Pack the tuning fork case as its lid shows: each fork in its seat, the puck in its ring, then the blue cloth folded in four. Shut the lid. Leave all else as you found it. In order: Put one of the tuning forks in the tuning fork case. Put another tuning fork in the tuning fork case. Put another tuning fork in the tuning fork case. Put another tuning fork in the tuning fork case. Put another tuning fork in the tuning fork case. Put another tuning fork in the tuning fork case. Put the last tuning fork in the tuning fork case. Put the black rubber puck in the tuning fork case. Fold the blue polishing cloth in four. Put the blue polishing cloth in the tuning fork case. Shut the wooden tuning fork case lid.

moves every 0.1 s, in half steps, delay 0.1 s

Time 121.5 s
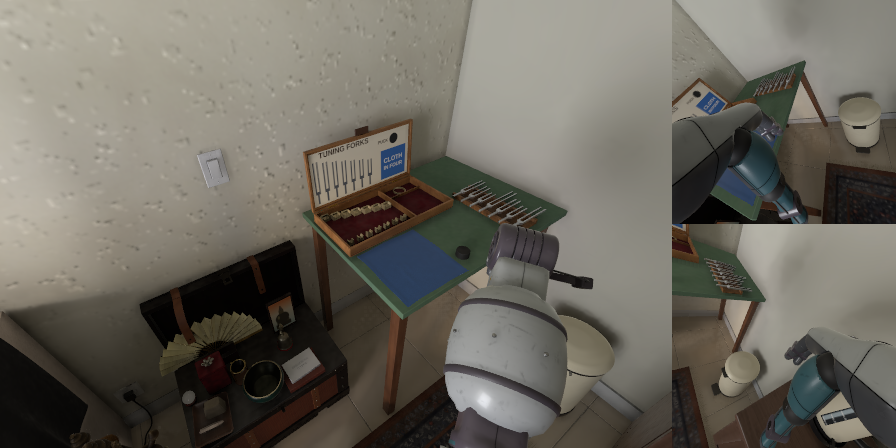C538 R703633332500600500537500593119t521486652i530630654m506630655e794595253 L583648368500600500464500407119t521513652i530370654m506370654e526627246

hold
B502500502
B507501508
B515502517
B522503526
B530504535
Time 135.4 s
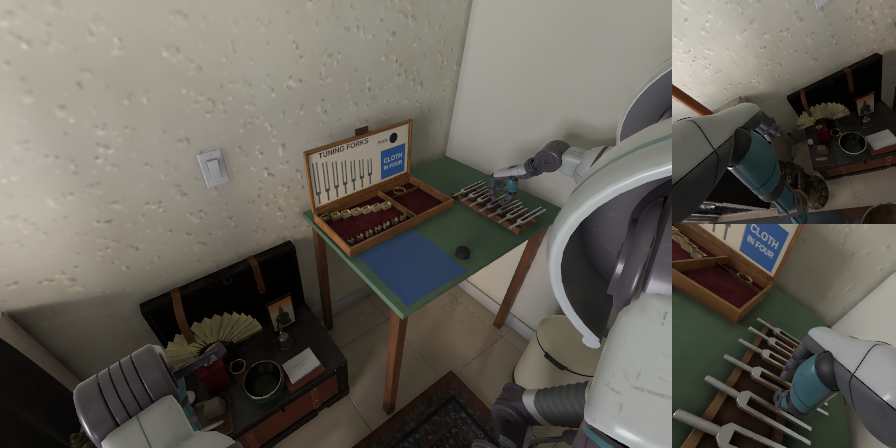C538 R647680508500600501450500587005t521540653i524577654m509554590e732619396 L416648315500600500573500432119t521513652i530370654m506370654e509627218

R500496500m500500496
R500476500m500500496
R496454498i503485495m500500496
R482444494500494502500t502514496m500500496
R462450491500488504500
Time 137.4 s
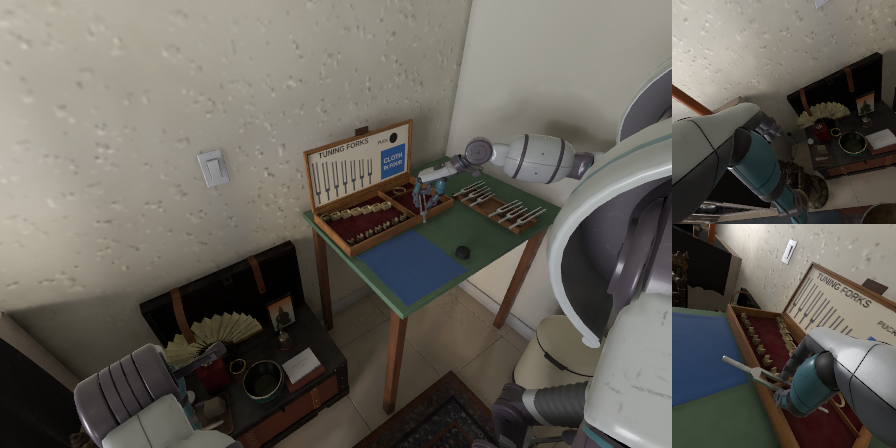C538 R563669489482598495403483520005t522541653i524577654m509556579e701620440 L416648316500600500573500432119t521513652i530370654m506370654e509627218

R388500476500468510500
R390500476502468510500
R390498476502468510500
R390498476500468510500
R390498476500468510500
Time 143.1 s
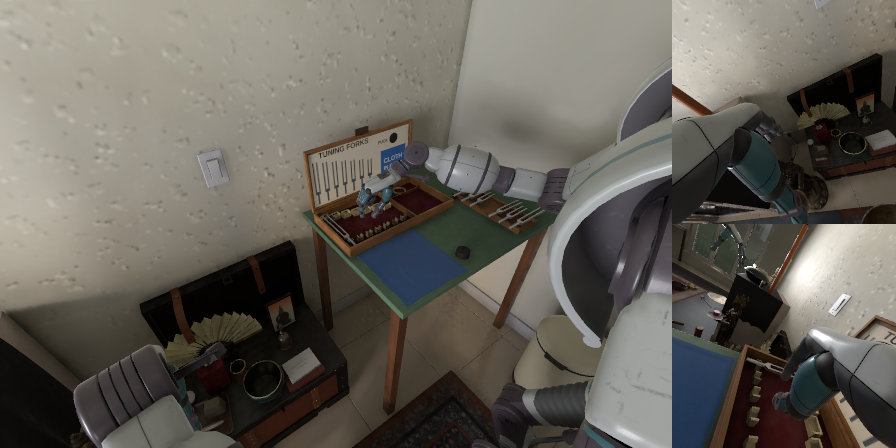C538 R524668478472596491407471479013t521535653i523581654m509555593e665634446 L416648316500600501573500432119t521513652i530370654m506370654e509627218

R608502502498528492500
R610502502498528492500
R610500502496528492500
R608502500496528492500
R608502502498528492500
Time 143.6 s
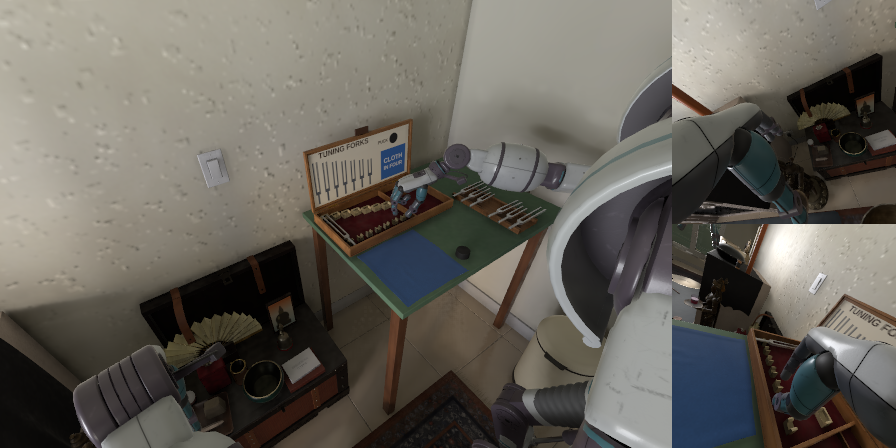C538 R554668478477597495403477505013t521535653i523581654m509554593e696625440 L416648316500600501573500432119t521513652i530370654m506370654e509627218

R606502502498528494500
R604500502498528494500
R604502500498528492500e579476439
R606500502498528492500e571488425
R608502502498528490500e567488421
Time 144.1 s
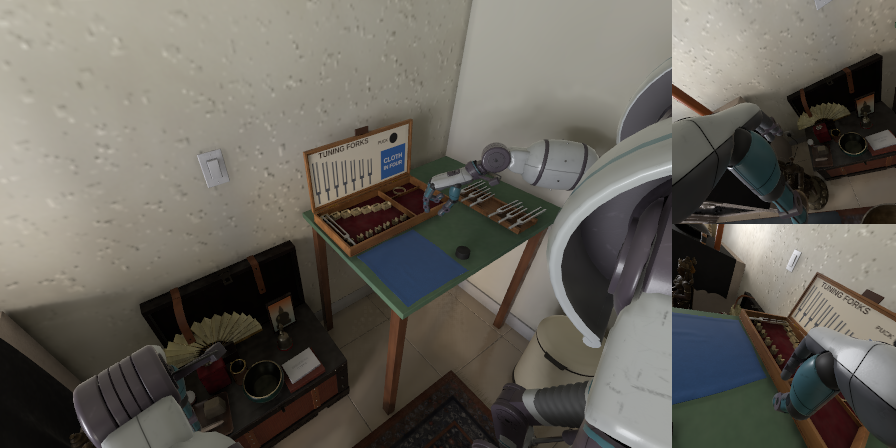C538 R582668479481598499406482530013t521535653i523581654m509554593e720616425 L416649315500600501573500432119t521513652i530370654m506370654e509627218

R608500502498528490500e561486421
R610504502498528490500e554492415
R610504504498530490500
R608502504498530492500
R608502502498528492500
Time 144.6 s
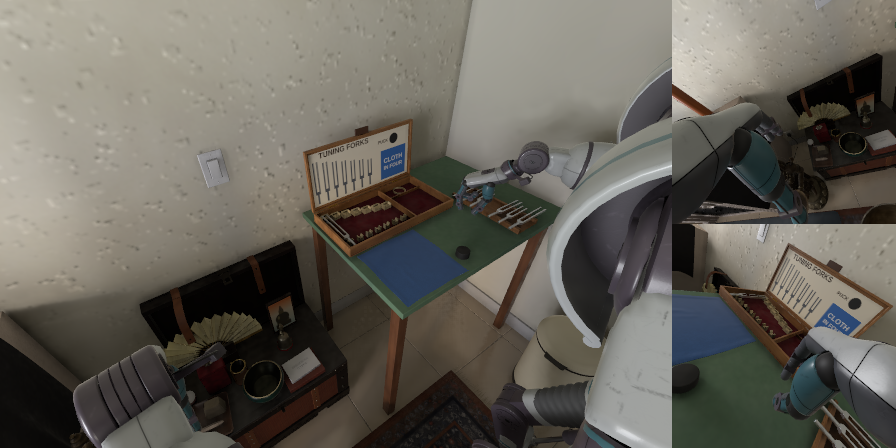C538 R611668480487599501417489554013t521535653i523581654m509554593e734613402 L416648315500600501573500432119t521513652i530370654m506370654e509627218

R610502502498528490500
R610504502498530490500
R608504504498530490500
R608504502498530490500
R608504502498528490500
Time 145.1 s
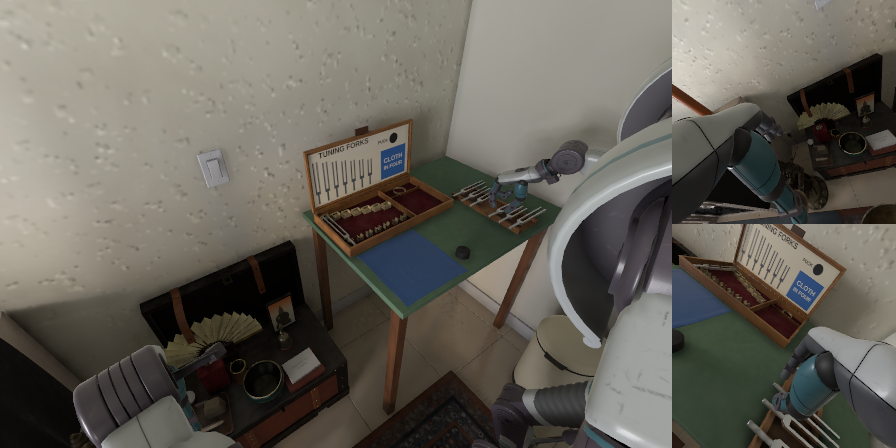C538 R640668480494600501434495575013t521535653i523581654m509554593e741611379 L416648315500600501573500432119t521513652i530370654m506370654e509627218

R604504502498526492500
R588506502498524494500
R570512503498520494500
R544520501498512494500
R522526502500506496500
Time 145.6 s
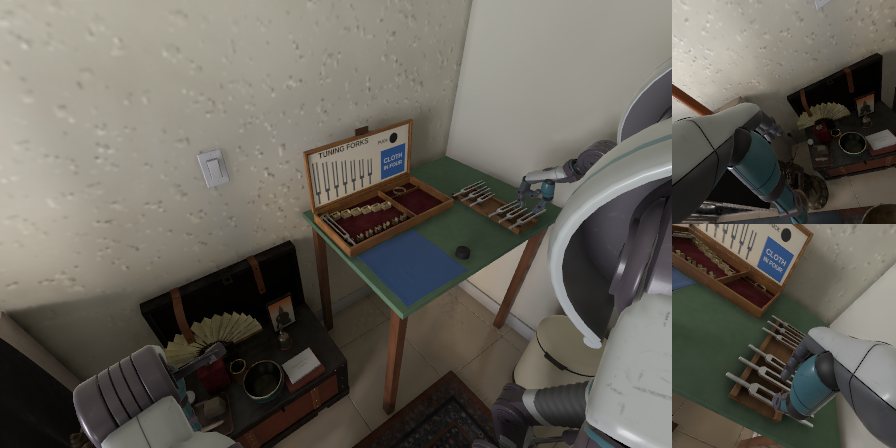C538 R661670481499600500449500586013t521535653i523581654m509554593e743610366 L416648315500600500573500432119t521513652i530370654m506370654e509627218

R506522500
R502510500
hold
hold
R498512496
R498522494
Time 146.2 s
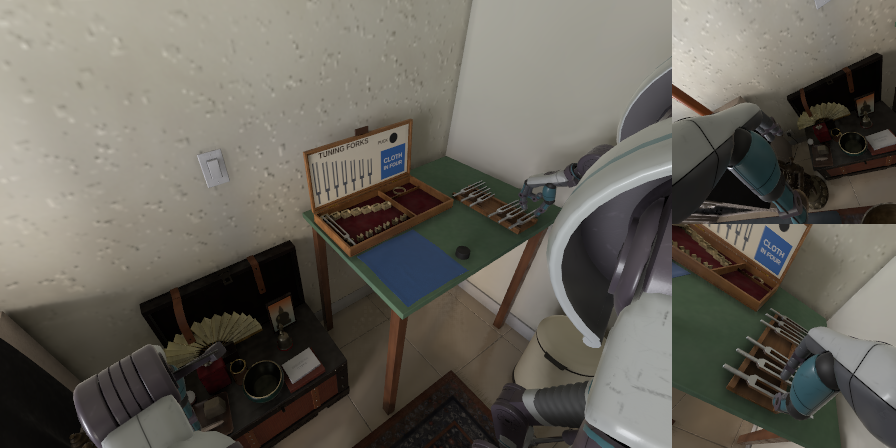C538 R662673481500600500449500586013t521535653i523581654m509554593e742611365 L416648315500600500573500432119t521513652i530370654m506370654e509627218

R498526496
R500522498
R502518498
R502516496
R502512496
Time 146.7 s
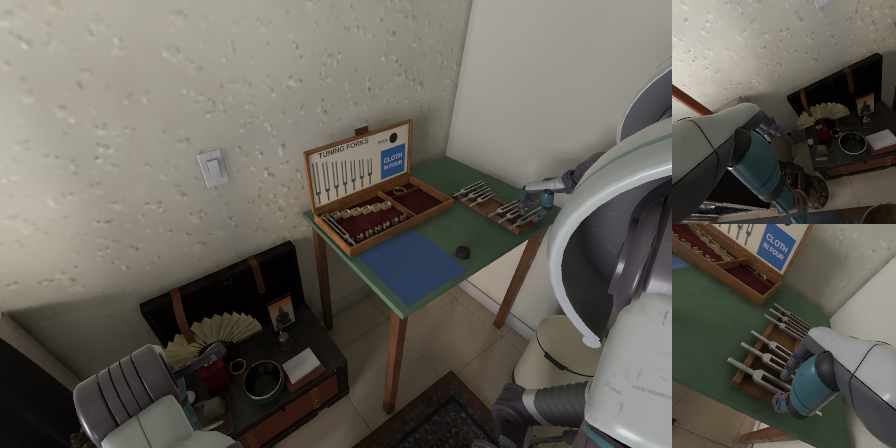C538 R662679480500600500450500586013t521535653i523581654m509554593e741613364 L416648316500600500573500432119t521513652i530370654m506370654e509627218

R502508498
R502504500
R500502500
hold
hold
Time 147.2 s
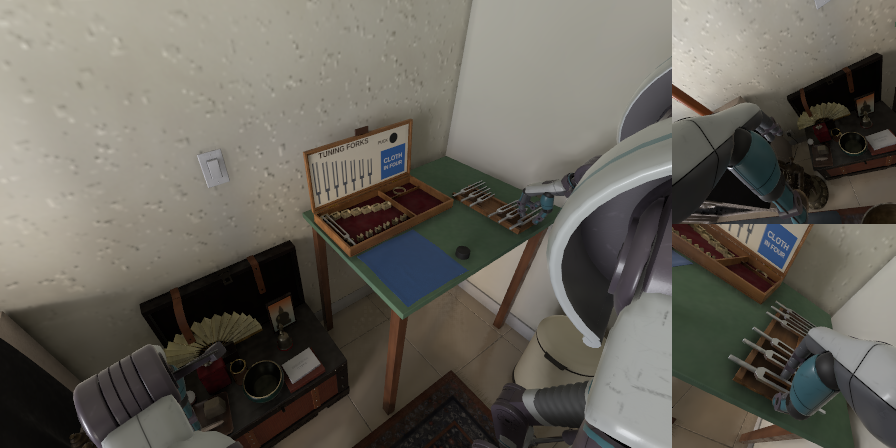C538 R662680479500600500450500586013t521535653i523581655m509554593e741613363 L416648315500600500573500432119t521513652i530370654m506370654e509627218

Rt500501500
Rt500505500i500496500
hold
Rt500504500
Rt500499500i500501500
Rt501505499i501495499m500500498
Rt501511497i502489497m500499496
Rt501516495i502484495
R500496500m500500496
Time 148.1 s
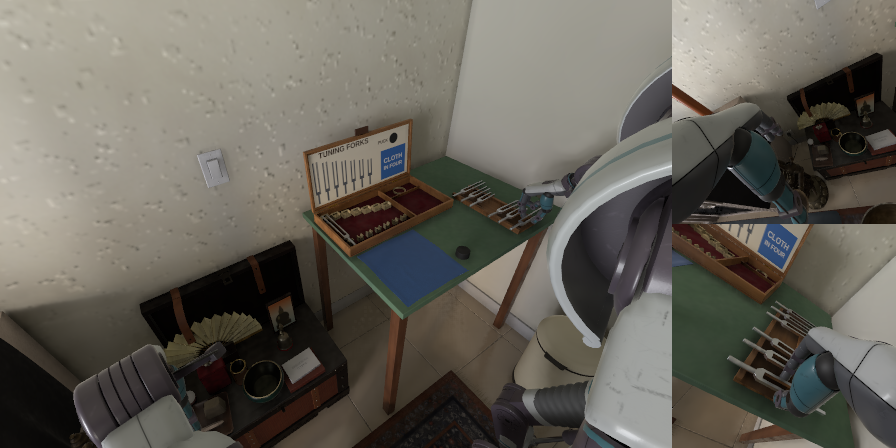C538 R662680479500600500450500586006t522540653i524577654m509554591e740613363 L416648316500600500573500432119t521513652i530370654m506370654e509627218

R500474500t501515496m500500496
R496452500m500500496
R480446498500494502500t502515496i502485496m500500496
R458452499498488502500m500500496
R426472499498480502500
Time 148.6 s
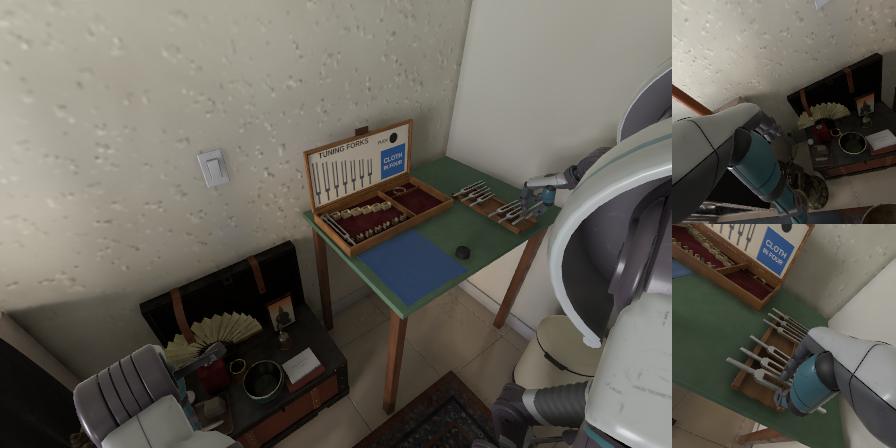C538 R660671479499600501447499585005t521540653i524577654m509554585e743610367 L416648315500600500573500432119t521513652i530370654m506370654e509627218

R400490500500472502500m500500496
R390500500500470504500
R386498500500468504500
R386498498500468504500m500501498
R386500498500468506500
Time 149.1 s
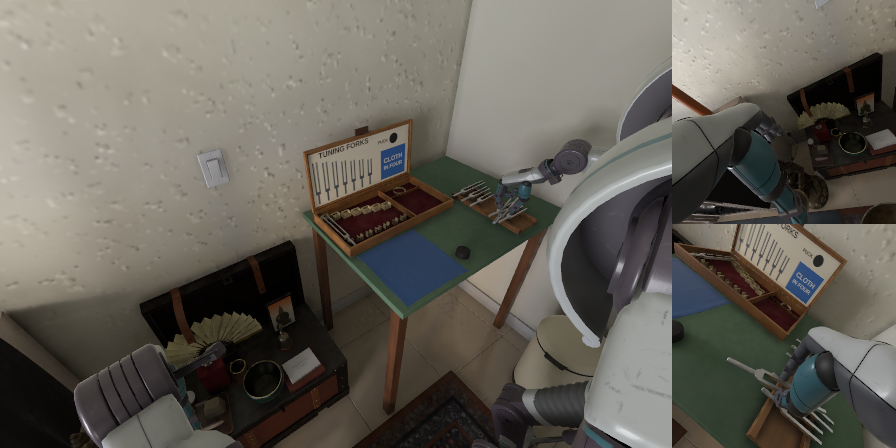C538 R633669479498600500427498568005t521540653i523577655m509554580e739610390 L416648316500600500573500432119t521513652i530370654m506370654e509627218

R386500498500468506500
R386500498500466506500
R386500498500466506500
R386498500500468506500e446498605
R394498500500470506500
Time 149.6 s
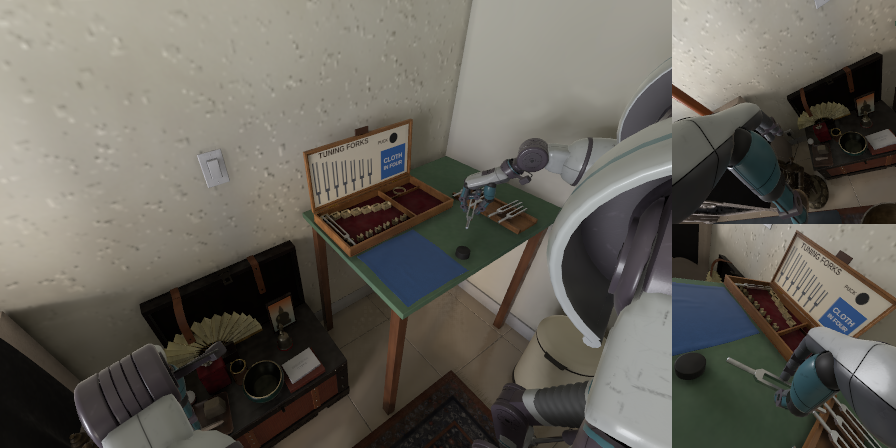C538 R602669478495600499410495544005t521540653i523577655m509555579e728609419 L416648316500600500573500432119t521513652i530370654m506370654e509627218

R402498500498472506500e446486595
R408500498498474506500e444490585
R410500500500476506500e435520559
R410500500500476506500e420568525
R402498500500472506500e396604504
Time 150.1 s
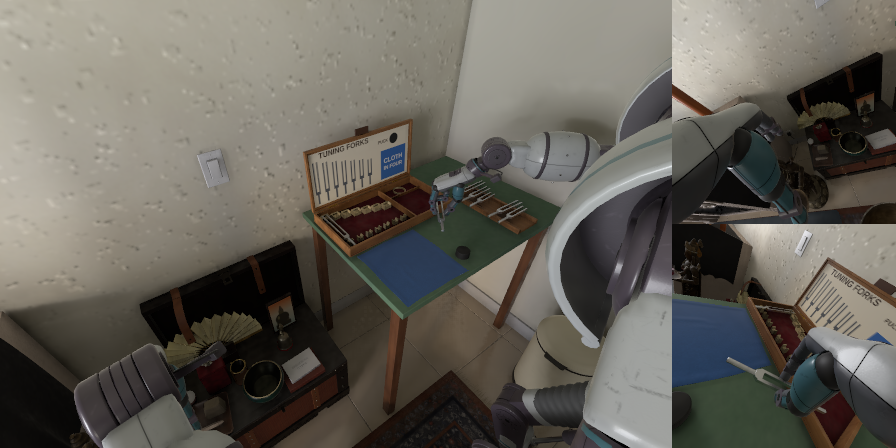C538 R577669478492600498402493521005t521540653i523577655m509555579e711614437 L416648316500600500573500432119t521513652i530370654m506370654e509627218

R390500498500470504500e382594512
R384498498500468504500e381562532
R384498498500468504500
R386500498500468506500
R386496500500468506500
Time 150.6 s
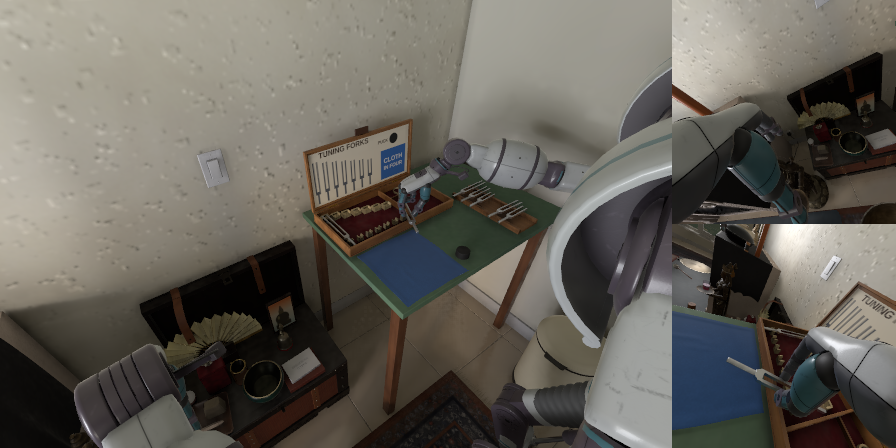C538 R548669477490599495401489492005t521540653i523577655m509555579e679631444 L416649316500600500573500432119t521513652i530370654m506370654e509627218

R386498498500468504500
R384498498502468504500
R384498498502470504500
R388500500500470504500
R402506502500474504500
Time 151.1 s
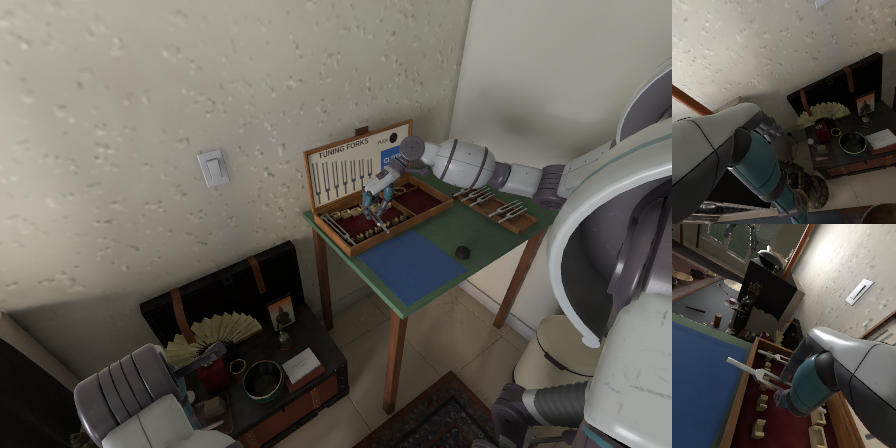C538 R517669477488599492408486464005t521540653i523577655m509555579e644633451 L416648316500600500573500432119t521513652i530370654m506370654e509627218

R418516505500478504500
R446524507500486502500t503515496m500501500
R472526510
R492518508
R500506504
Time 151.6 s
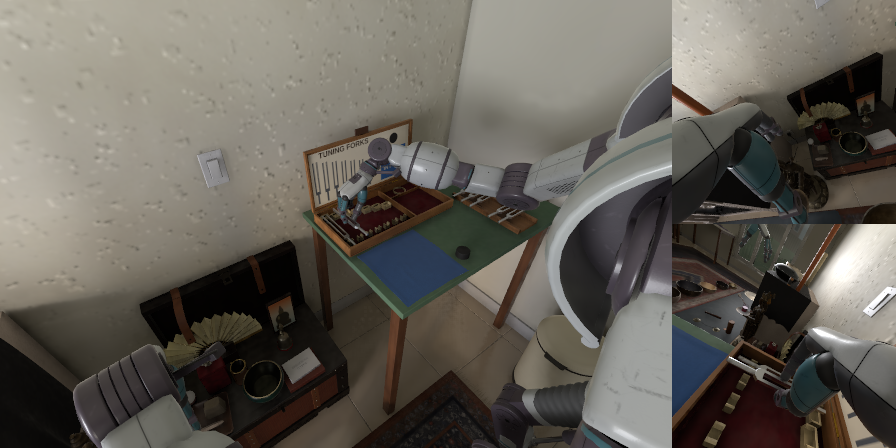C538 R501674479488599489414484451006t522540653i523577655m509556579e627632452 L416649316500600500573500432119t521513652i530370654m506370654e509627218

hold
hold
R500506502
R500514502500502498500
R500518502
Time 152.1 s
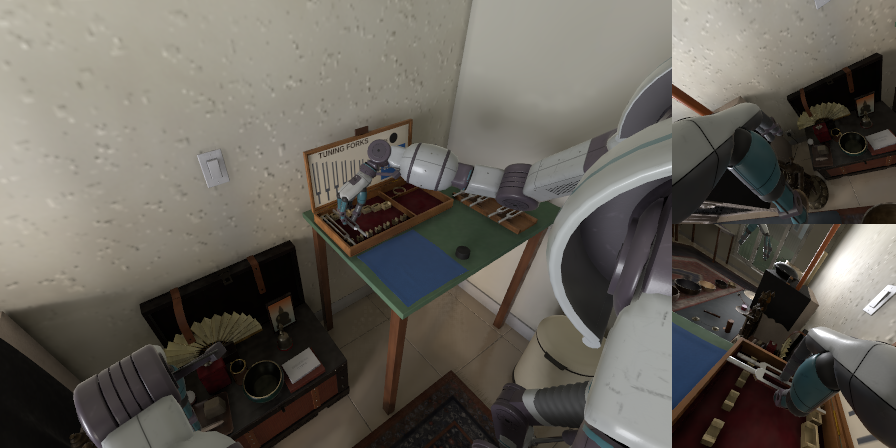C538 R501675479488599490414485451006t522540653i523577655m509556579e627633451 L416648315500600500573500432119t521513652i530370654m506370654e509627218

R500516502500502500500
R498514502
R498510502
R498508502502500502500
R500506500504500504500
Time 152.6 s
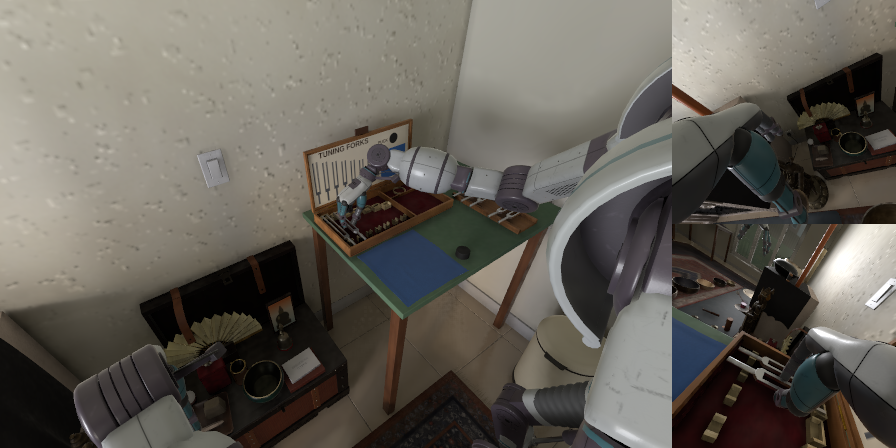C538 R501679480488599490413485452006t522540653i523577655m509556579e627633451 L416648315500600500573500432119t521513652i530370654m506370654e509627218

R502508498506500504500
hold
R500504498
R500502500
hold
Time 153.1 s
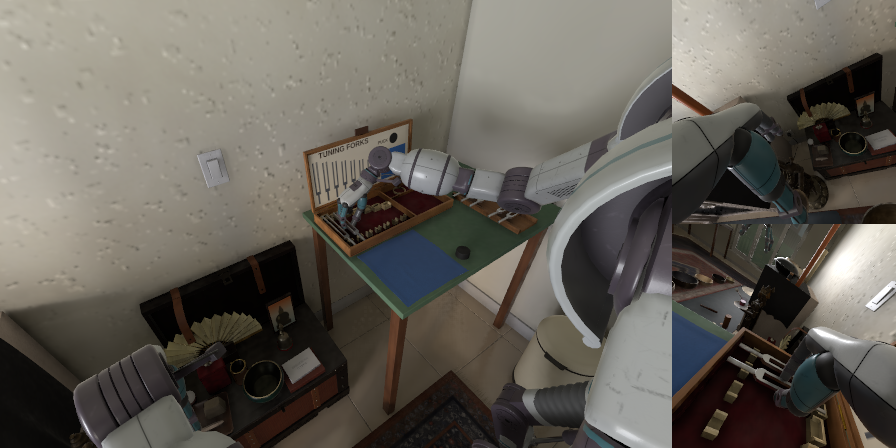C538 R501680480486599493414484452006t522540653i523577655m509556579e628634450 L416648315500600500573500432119t521513652i530370654m506370654e509627218

hold
Rt502511497i502489497
Rt501504499i501496499
Rt500499500i500501500
hold
Rt500499500
Rt500499500i500501500
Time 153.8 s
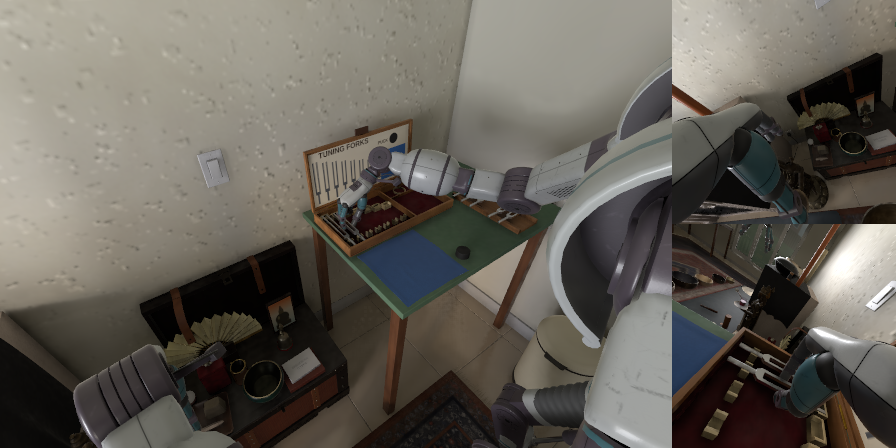C538 R501680480486599493414484452009t522539653i523579655m509556579e628634450 L416648315500600500573500432119t521513652i530370654m506370654e509627218

Rt500497500i499503500
hold
hold
hold
R500500500i500502500
hold
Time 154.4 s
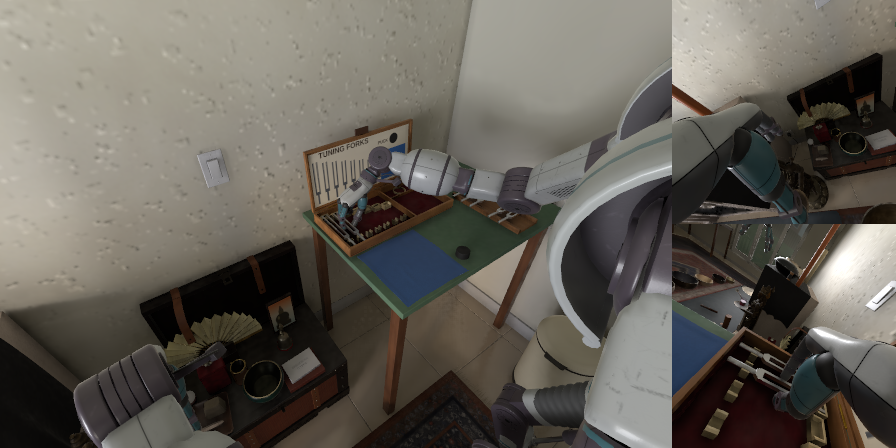C538 R501680480486599493414484452012t521536653i523581655m509556579e629634450 L416648316500600500573500432119t521513652i530370654m506370654e509627218

hold
hold
R500498500i499502500
R502482500
R504464502i499502500
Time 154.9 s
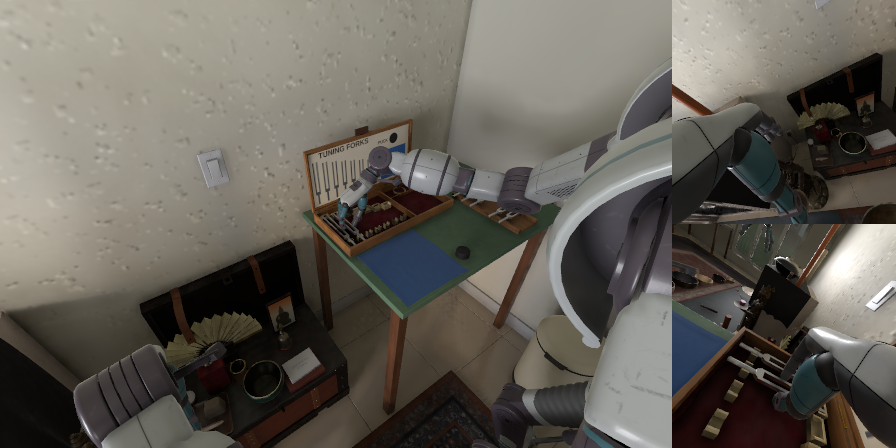C538 R501679480486599493414484452013t521536653i523582655m509556579e629634450 L416648316500600500573500432119t521513652i530370654m506370654e509627218

R508450504m500500501
R514450506500504500500t500499500i500499500m500499507
R536462515500514498500m500500507
R564480527498522498500m500500507
R587492538498530498500m500500503
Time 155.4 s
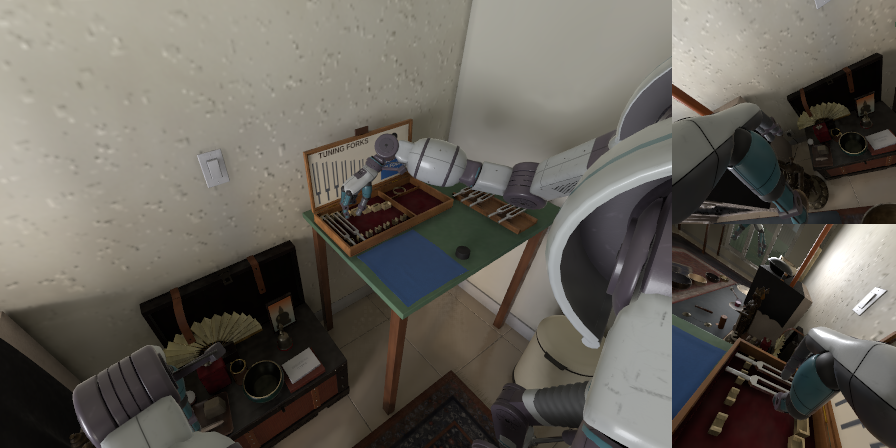C538 R509668483487599494410485460013t521535653i523582655m509555586e639632453 L416649315500600500573500432119t521513652i530370654m506370654e509627218

R599498542498534496500m500500503
R603500542498536496500m499500503
R601502542500536496500
R601502542500536496500m500500503
R601502542498536496500
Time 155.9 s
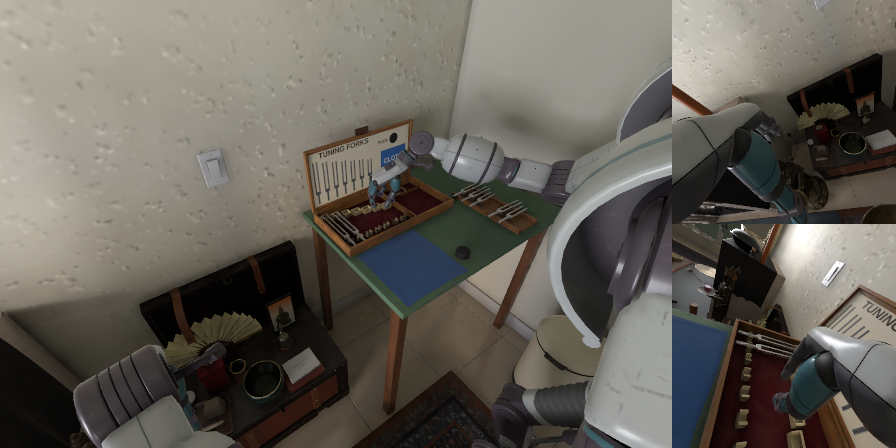C538 R536668495488599497401488492013t521535653i523582655m508555590e667630450 L416648315500600501573500432119t521513652i530370654m506370654e509627218

R601502542498536496500m500500502
R601502544500536496500m500500502
R603500544500536496500m500499502e584476477
R603500542498536496500e580476475
R601502542498536496500e576474475
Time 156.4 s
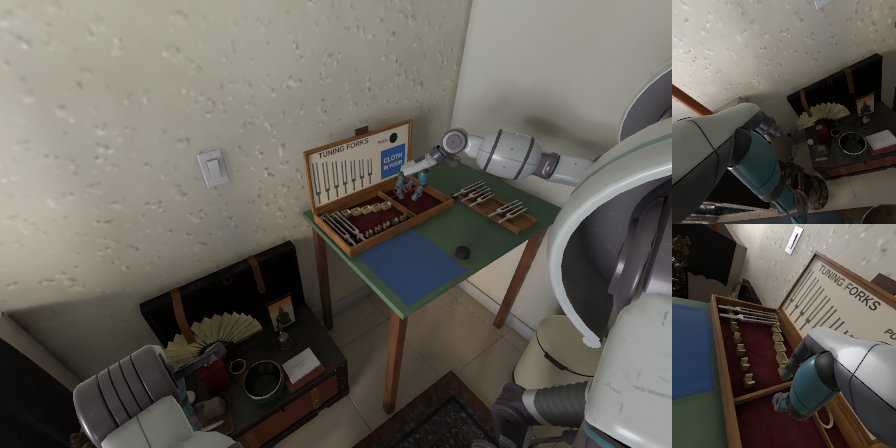C538 R563668506491600499404491525013t521535653i523582655m509554593e691624444 L416648316500600501573500432119t521513652i530370654m506370654e509627218

R601502542500536494500e570474475
R601500544500536494500
R601500544500536494500
R601502542498536496500
R601502542500536496500
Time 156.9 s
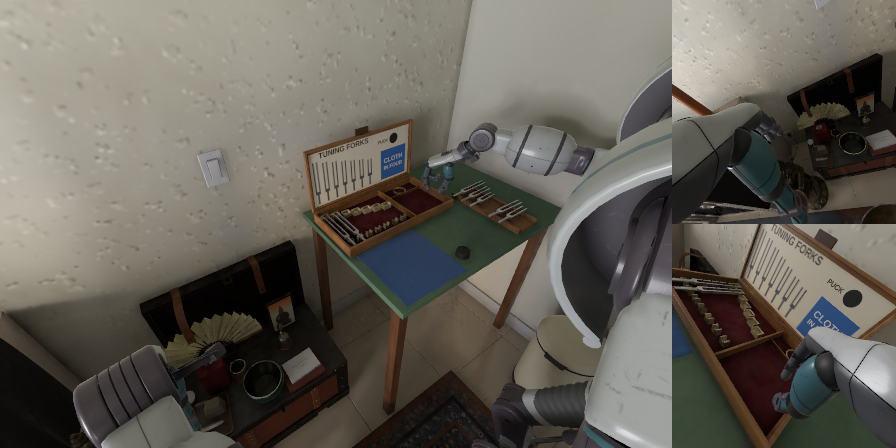C538 R590668518494600500417495556013t521535653i523582655m509554593e708617437 L416648315500600501573500432119t521513652i530370654m506370654e509627218

R603502544500536494500
R601502544500536494500e531500467
R599502542498536494500e523504468
R595504540498534494500
R581504537500530494500
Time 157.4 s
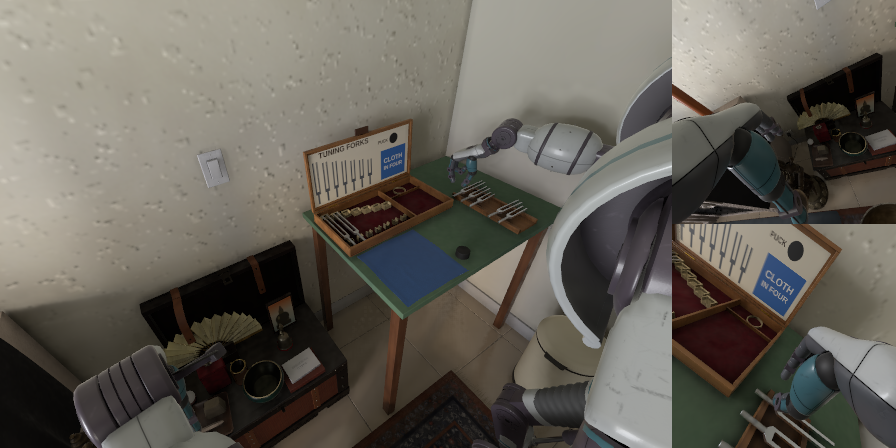C538 R617668529497600500439498580013t521535653i523582655m509554593e716616428 L416648316500600501573500432119t521513652i530370654m506370654e509627218

R564512525500524494500
R538520515500514496500
R518526508500506498500
R504522502
R500508500
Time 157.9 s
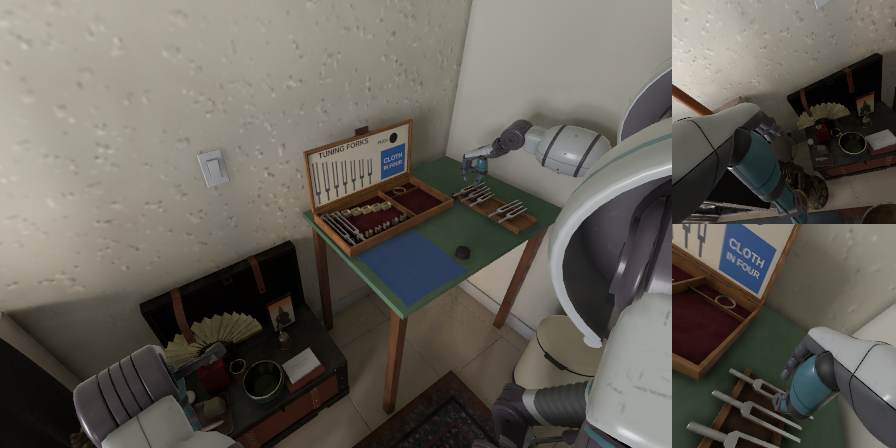C538 R627673533499600500449500586013t521535653i523582655m509554593e717618425 L416648315500600500573500432119t521513652i530370654m506370654e509627218

hold
hold
R504512500
R506522500500502498500
R506526500
R502522502
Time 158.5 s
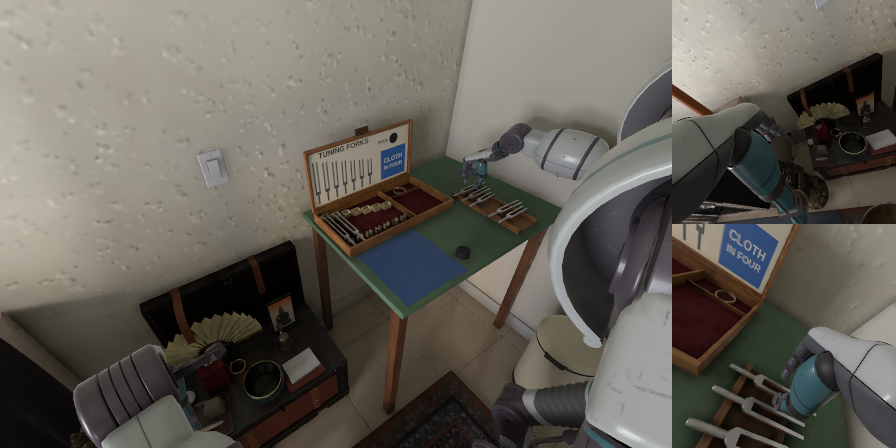C538 R628676533500600500450500587013t521535653i523582655m509554593e717619425 L416648315500600500573500432119t521513652i530370654m506370654e509627218

R498518502
R496514502
R498512502
R498510504
hold
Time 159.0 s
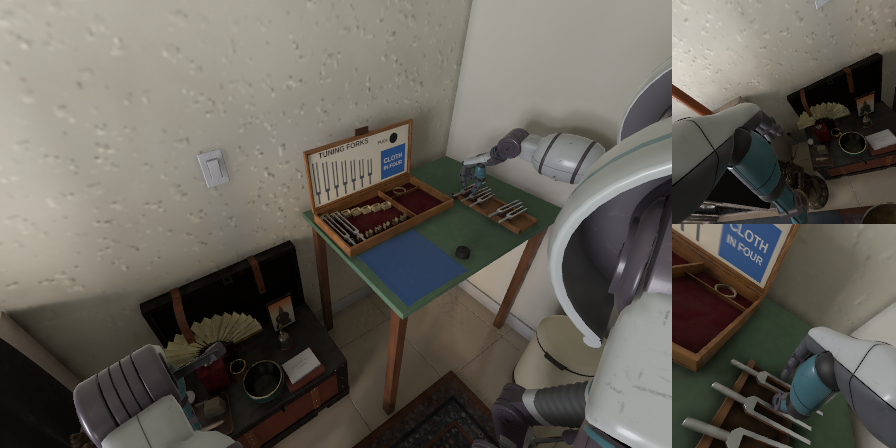C538 R627680534500600500450500587013t521535653i523582655m509554593e715621425 L416648315500600500573500432119t521513652i530370654m506370654e509627218

hold
hold
Rt500503500i500497500
Rt500504500i500496500
Rt500504500i500496500
Rt500504500i501496500
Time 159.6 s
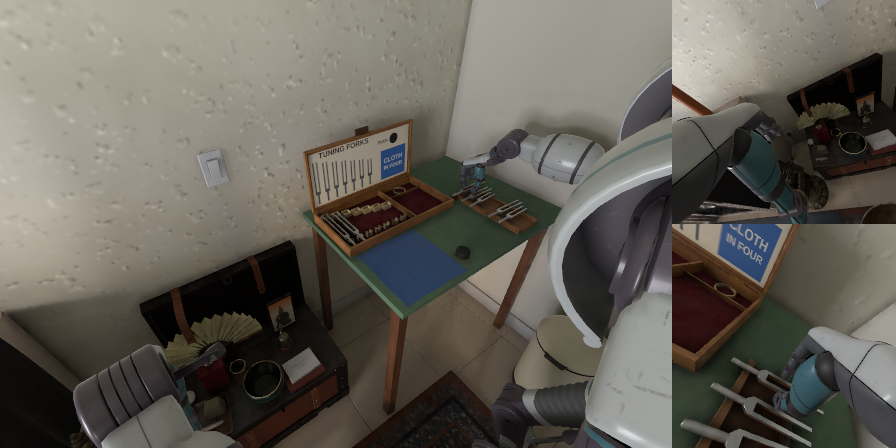C538 R627680534500600500450500587008t521538653i523579655m509554593e715621425 L416648315500600500573500432119t521513652i530370654m506370654e509627218

Rt500502499i500498499m500500499
Rt501508498i501492498m500500497
Rt501514496i502486496m500499496
Rt501515496i502485496m500499496
R500486500t501516495i502485495m500500496
R500464498m500500496
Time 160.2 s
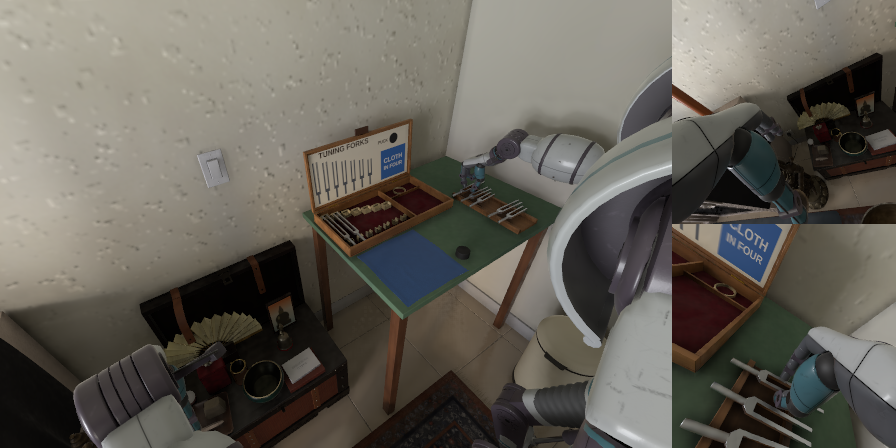C538 R627680534500600500450500587005t521539653i524576655m509553589e715621425 L416648316500600500573500432119t521513652i530370654m506370654e509627218

R490448494502496500500m500500496
R474446486500490502500t502515496m500500496
R450460477500480502500
R425480467500470504500m500500496
R411496460500464504500
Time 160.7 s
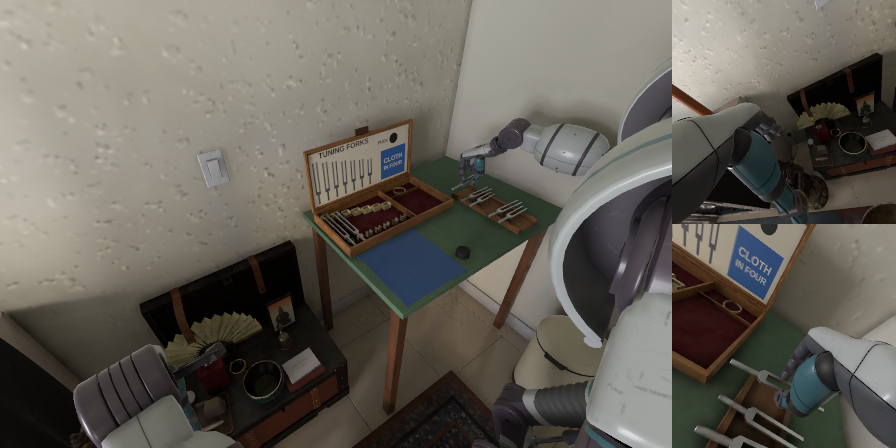C538 R620669530499600501441499581005t521540653i524576654m509554583e716616429 L416648315500600500573500432119t521513652i530370654m506370654e509627218

R405500456498462504500
R403500456498462506500t503515496m500501498
R401500456500462506500
R401502456500462506500
R401500456498462506500m500501499
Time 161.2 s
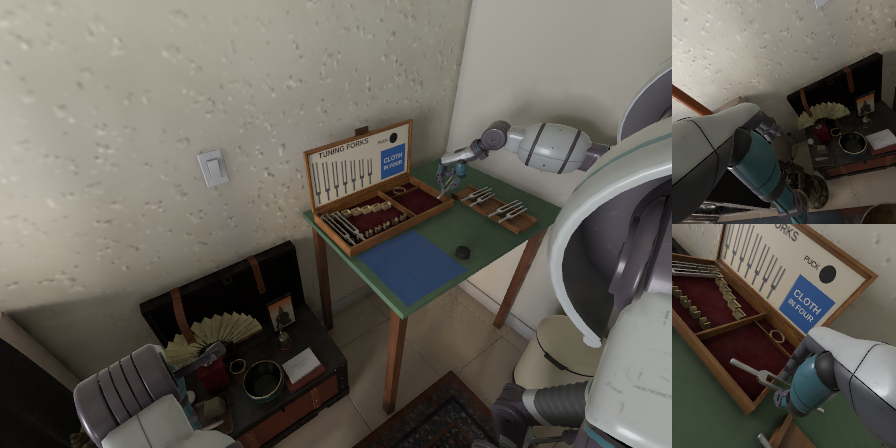C538 R594669519496600500417496556005t521540653i524576654m509555580e708616438 L416648316500600500573500432119t521513652i530370654m506370654e509627218

R401500456498460506500e447522529
R401500454500460506500
R401500454500462506500
R401498456498462506500
R401500456498460506500
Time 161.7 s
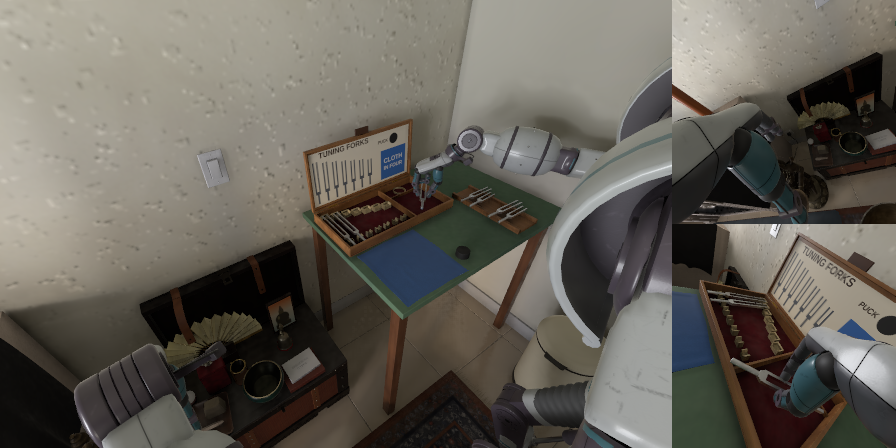C538 R568669507493600498403493524006t522540653i524576654m509556579e692621446 L416648316500600500573500432119t521513652i530370654m506370654e509627218

R401500456500460506500
R401500456500462506500
R401500456498462506500
R403500456498462504500
R403498456500462504500
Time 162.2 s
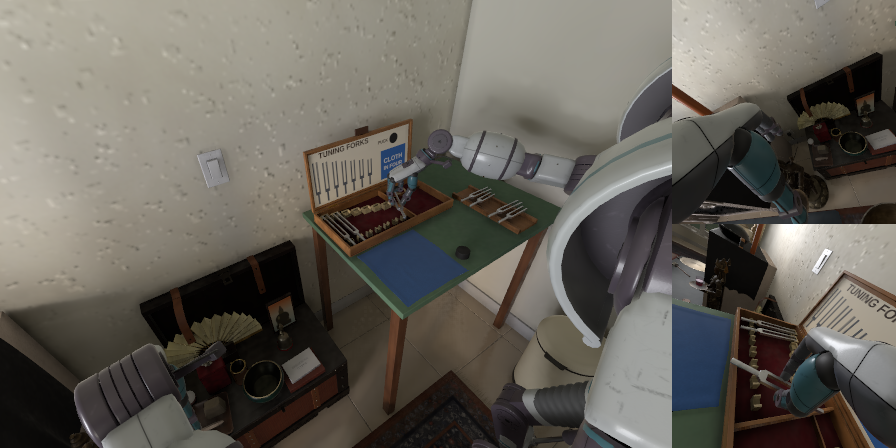C538 R542669495489599494401489488006t522540653i524576654m509556579e668628451 L416648315500600500573500432119t521513652i530370654m506370654e509627218

R403498456500464504500
R403500456500464506500
R411504464500466504500
R424512473500472504500
R444520485500480502500
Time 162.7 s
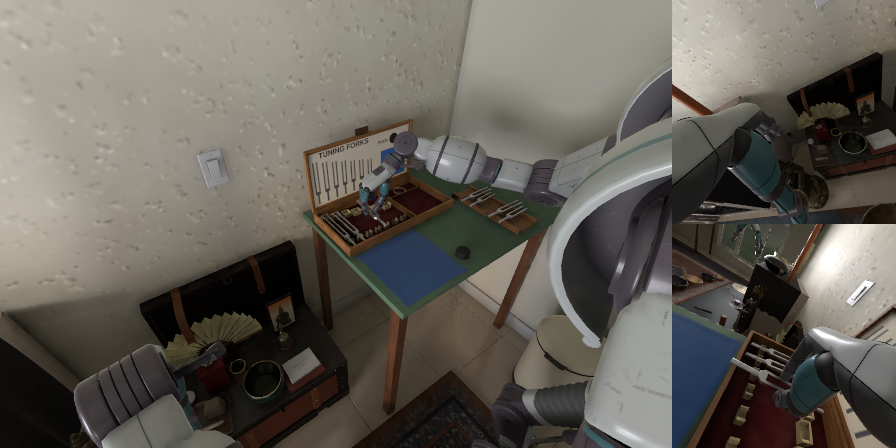C538 R517670484488599491411485457006t522540653i524576654m509556579e642631454 L416648315500600500573500432119t521513652i530370654m506370654e509627218

R468528497
R486522504500496500500
R498512504
hold
hold
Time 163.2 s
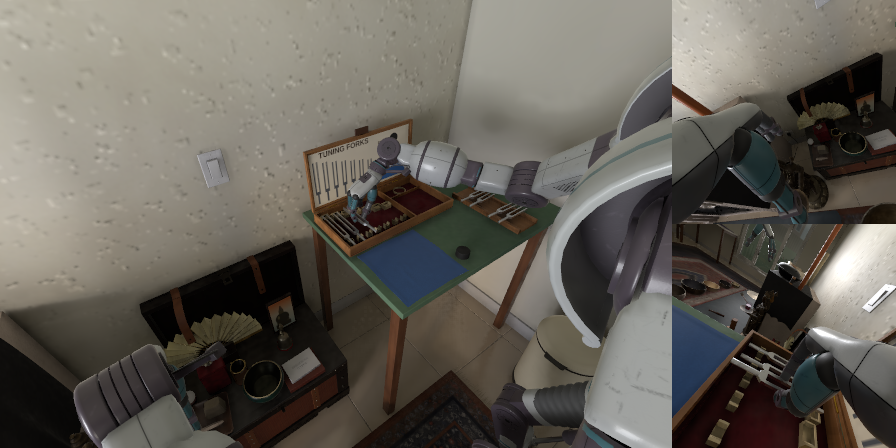C538 R511675483488599490415485450006t522540653i524576654m509556579e635631453 L416648316500600500573500432119t521513652i530370654m506370654e509627218

hold
R498506502500502498500
R496514502498504494500
R496518502
R498516500
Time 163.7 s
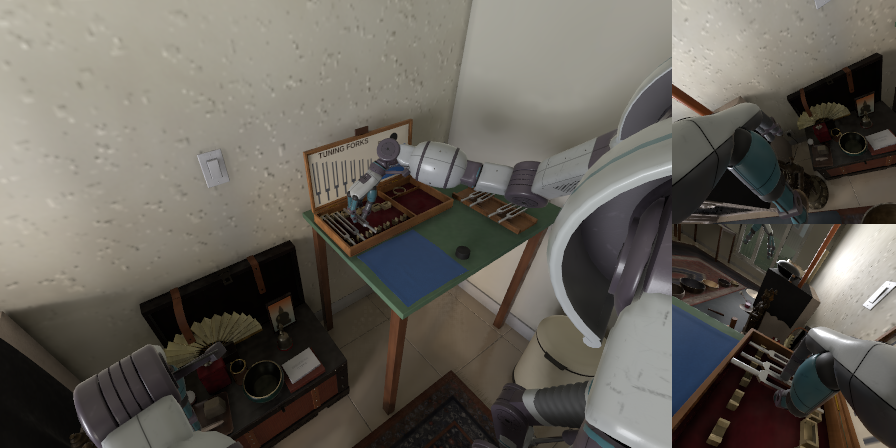C538 R510677483491599489413487452006t522540653i524576654m509556579e634631453 L416648315500600500573500432119t521513652i530370654m506370654e509627218

R498514500
R498512502502500500500
R498508502504500502500
R500506500506500504500
R502506500
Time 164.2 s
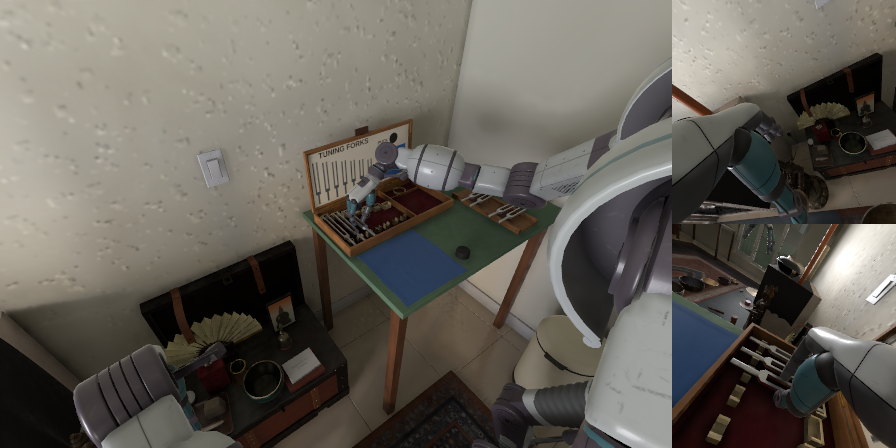C538 R510680484490599491414487452006t522540653i524576654m509556579e634632452 L416648316500600500573500432119t521513652i530370654m506370654e509627218

R502506500504500502500
hold
hold
Rt502512497i502489497
Rt501504499i501496499
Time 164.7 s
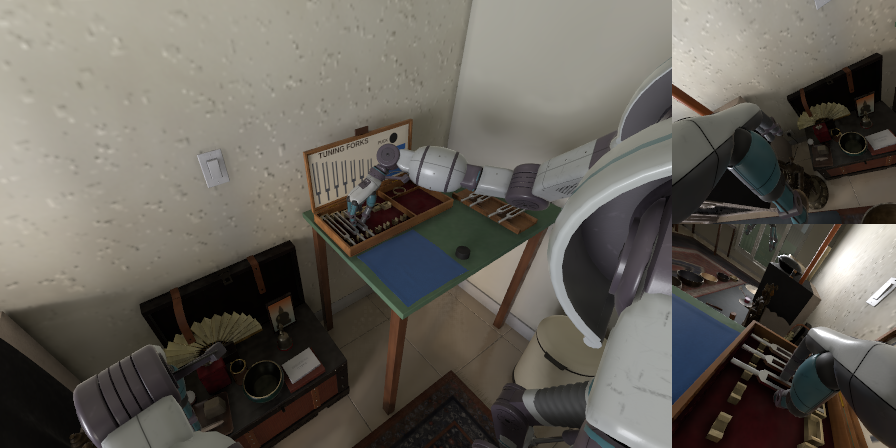C538 R510681484489599493414487451006t522540653i524576654m509556579e635633452 L416648315500600500573500432119t521513652i530370654m506370654e509627218

Rt500499500i500501500
hold
Rt500499500
Rt500499500i500501500
Rt500498500i499502500
